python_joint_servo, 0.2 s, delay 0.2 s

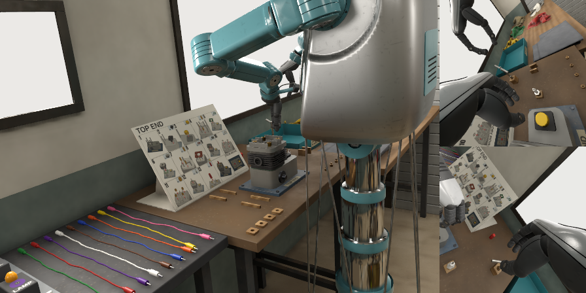R joints 14 62 -22 131 48 -69 28, 390 -267 274, 0 0 -100, 94 34 0, 29, tips 15 25 124, 21 69 125, 4 69 126. L joints 76 9 -109 104 37 -48 57, 333 -97 188, 0 -1 -100, -50 86 0, 26, tips 15 -26 124, 24 -67 125, 6 -67 125. Torso joints 510. Base. Camera -326 1079 498, 60 -76 -26, -80 -59 -10
right.servo_j([0.250, 1.088, -0.386, 2.282, 0.834, -1.196, 0.491])
right.gripper.move(0.029)
right.move_thumb(0.015, 0.025, 0.124)
right.move_index(0.021, 0.069, 0.125)
right.move_middle(0.004, 0.069, 0.126)
left.servo_j([1.323, 0.160, -1.909, 1.820, 0.651, -0.844, 0.997])
left.gripper.move(0.026)
left.move_thumb(0.015, -0.026, 0.124)
left.move_index(0.024, -0.067, 0.125)
left.move_middle(0.006, -0.067, 0.125)
torso.move(0.510)
base.move(0.000, 0.000, 0.000)

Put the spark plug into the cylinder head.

right.servo_j([0.252, 1.086, -0.387, 2.279, 0.834, -1.196, 0.489])
right.move_thumb(0.015, 0.024, 0.124)
left.servo_j([1.323, 0.160, -1.909, 1.820, 0.652, -0.843, 0.996])
left.move_index(0.024, -0.068, 0.125)
left.move_middle(0.006, -0.068, 0.125)
base.move(-0.006, -0.091, 0.119)
